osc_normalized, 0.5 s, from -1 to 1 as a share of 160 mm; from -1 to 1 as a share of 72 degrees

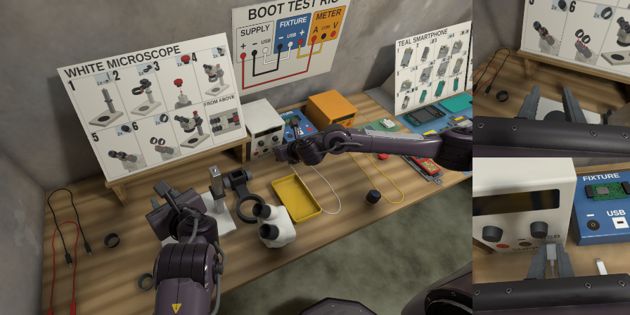R 680 24 51, 72 1 -69, 1 -100 0, 15. L 520 441 227, 84 22 -50, 26 -97 0, 34. Base. Camera 151 399 762, 60 -23 -77, -38 -92 -1

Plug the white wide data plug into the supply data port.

[0.006, 0.001, -0.002, 0.001, 0.006, 0.000, 1.00, 0.003, 0.001, -0.002, 0.000, 0.000, 0.000, 0.38, 0.000, 0.000, 0.000]
